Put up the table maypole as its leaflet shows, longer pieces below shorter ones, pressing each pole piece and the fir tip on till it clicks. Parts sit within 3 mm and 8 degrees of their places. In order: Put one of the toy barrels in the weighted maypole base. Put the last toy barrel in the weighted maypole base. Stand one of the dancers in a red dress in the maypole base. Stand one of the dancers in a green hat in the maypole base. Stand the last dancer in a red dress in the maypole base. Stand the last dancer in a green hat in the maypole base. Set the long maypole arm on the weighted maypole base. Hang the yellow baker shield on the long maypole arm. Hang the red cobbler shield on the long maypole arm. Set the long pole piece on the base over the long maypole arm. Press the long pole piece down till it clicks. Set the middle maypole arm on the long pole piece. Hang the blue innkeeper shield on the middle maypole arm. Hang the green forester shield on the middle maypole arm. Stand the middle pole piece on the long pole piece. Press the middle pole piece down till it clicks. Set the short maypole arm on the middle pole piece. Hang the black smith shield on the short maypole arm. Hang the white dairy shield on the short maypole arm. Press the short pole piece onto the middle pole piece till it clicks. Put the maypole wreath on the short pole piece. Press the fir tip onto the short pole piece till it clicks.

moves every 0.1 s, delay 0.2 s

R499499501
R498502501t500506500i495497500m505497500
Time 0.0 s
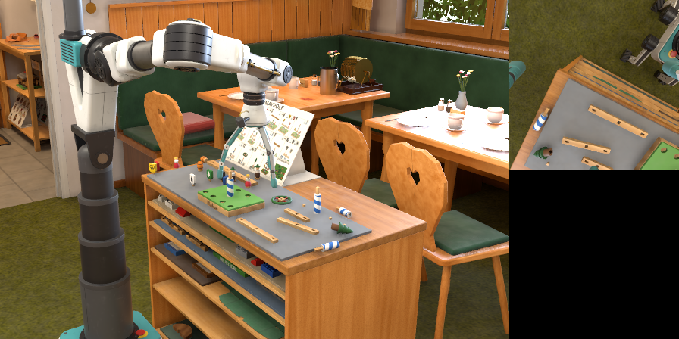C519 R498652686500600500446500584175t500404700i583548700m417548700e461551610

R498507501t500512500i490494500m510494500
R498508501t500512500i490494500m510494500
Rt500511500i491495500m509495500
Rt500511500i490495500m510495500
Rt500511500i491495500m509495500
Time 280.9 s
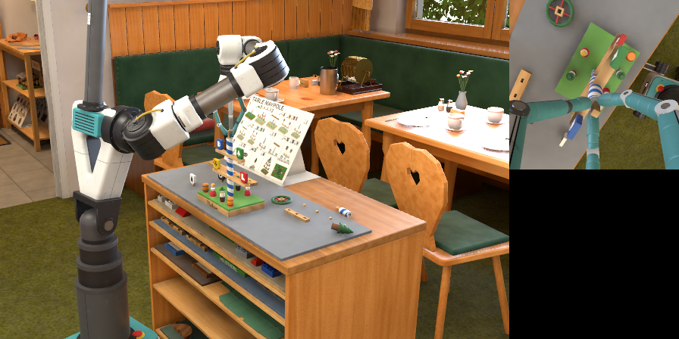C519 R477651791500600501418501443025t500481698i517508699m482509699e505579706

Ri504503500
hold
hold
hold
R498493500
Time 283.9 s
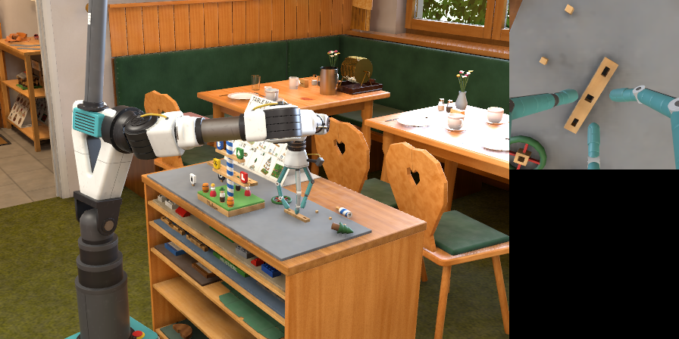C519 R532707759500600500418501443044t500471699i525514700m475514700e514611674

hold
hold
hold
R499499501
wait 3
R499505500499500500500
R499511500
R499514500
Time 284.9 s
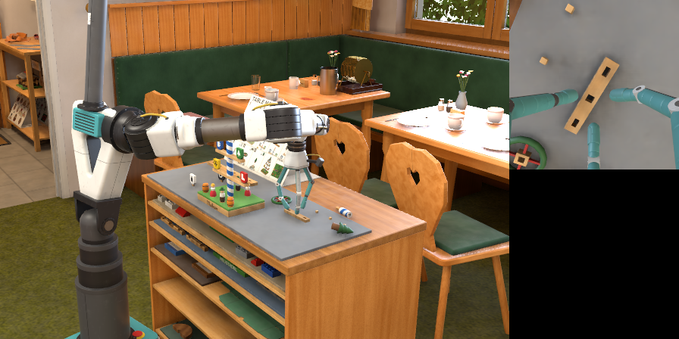C519 R532707760500600501418501443044t500471699i525514700m475514700e514611674

R499513500
R499508500
hold
hold
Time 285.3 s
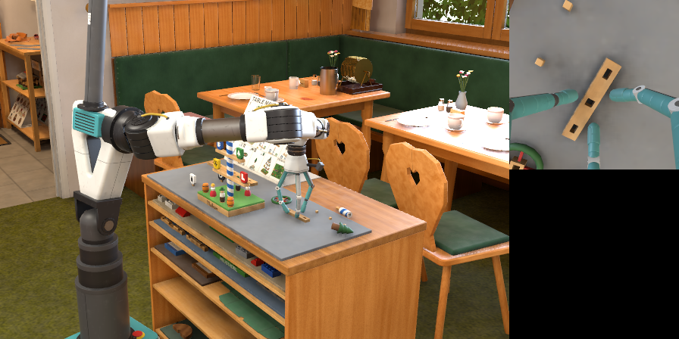C519 R532712760500600500418500443044t500471699i525514700m475514700e515613676

hold
hold
Rt500505500i495497500m505498500
Rt500511500i491495500
Rt500505500i495498500m505497500
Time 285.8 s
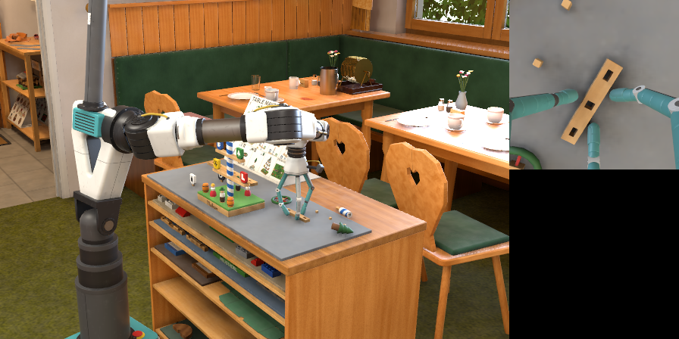C519 R532712760500600500418500443042t500473699i524513700m476513700e515613676

Rt500505500i495498500m505497500
Ri498499499m502498499
Rt500507498i492495497m507496497
Rt500509497i490493496m509494496
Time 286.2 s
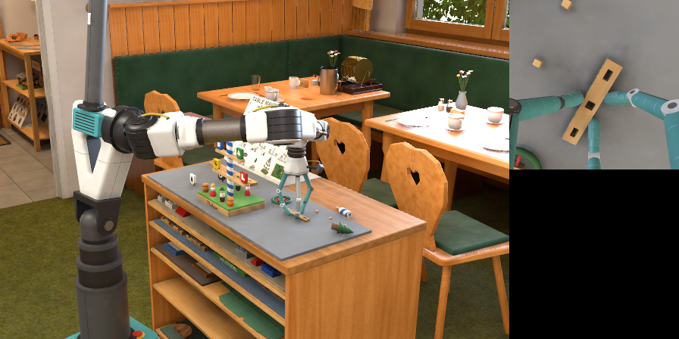C519 R532712760500600500418500443027t500480700i517510700m482511700e515613676

hold
Rt500509498i496494499m504494499
Ri499494500m501495500
Ri496494499m504495499
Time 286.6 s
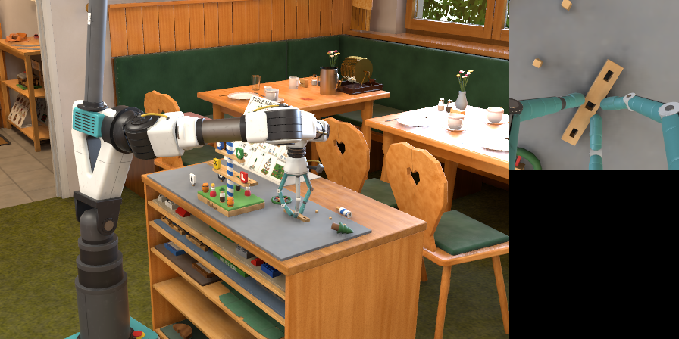C519 R532712760500600500418500443019t500481699i510509697m488509697e515613676

hold
hold
R498488500t500507498i498495499m501496499
R498475500t500506498i499496499m500497499
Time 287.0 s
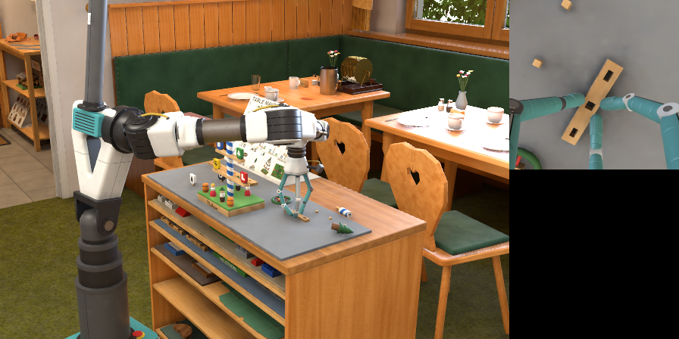C519 R532712760500600500418500443018t500481699i510509698m489509698e515613676

R497456501i500496499
R495441502e496482493
R492428504t500508498i497495498m502496499e494476495
R487421506i496494498m503495499e494473499
